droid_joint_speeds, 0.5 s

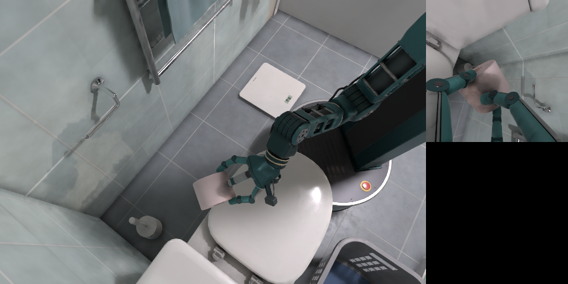R joints -19 9 106 24 -79 50, 572 192 238, 86 12 -50, 41 -74 54, 69, tips 0 -51 152, -21 -12 134, -46 27 153. Torso joints 465. Camera 632 354 988, -6 -37 -93, -99 16 1

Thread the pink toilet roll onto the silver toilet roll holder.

[0.03, 0.36, -0.44, -0.29, 0.60, 0.05, 0.63, 0.000, 0.000, 0.000, 0.000, 0.000, 0.000, 0.001, 0.004, 0.000, 0.000]
